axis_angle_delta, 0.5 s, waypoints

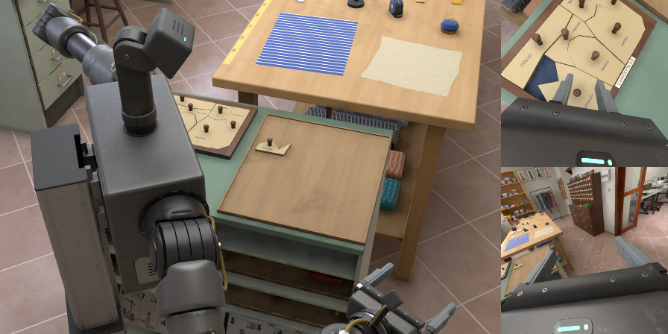R 423 -440 1248, 88 46 -14, 47 -88 1, 110. L 164 751 885, 58 -14 -80, -24 -97 -1, 42. Base. Camera -38 -1000 2087, 22 73 -65, 96 -30 0

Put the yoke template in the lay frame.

right position: 0.1 0.0 0.0; rotation: -0.31 0.74 0.60 0.1
left position: 16.5 -11.5 0.4; rotation: 0.01 0.05 -1.00 13.8
base: 0.0 0.0 0.0
